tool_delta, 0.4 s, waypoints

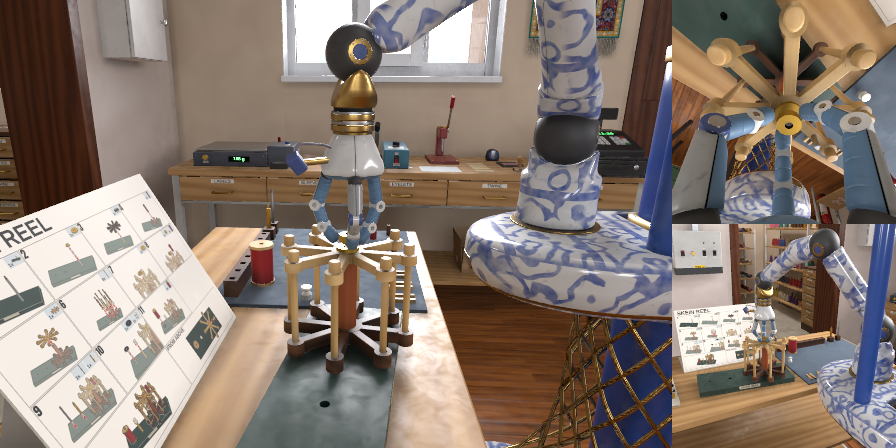R 22 208 649, 0 100 0, -8 0 100, 26, tips 0 -20 145, 23 13 145, -15 7 146. Base. Camera 405, 0 28 96, 100 0 0

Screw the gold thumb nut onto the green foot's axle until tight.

R502500500500501396484t500500500i496497500m512501496 B500500500
